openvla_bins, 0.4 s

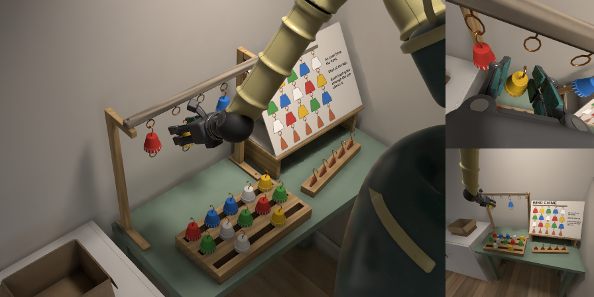R -99 -46 1602, -55 4 83, 74 -43 51, 45. Camera 1403, 1 -75 -66

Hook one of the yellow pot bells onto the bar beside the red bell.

122 116 127 129 128 128 81
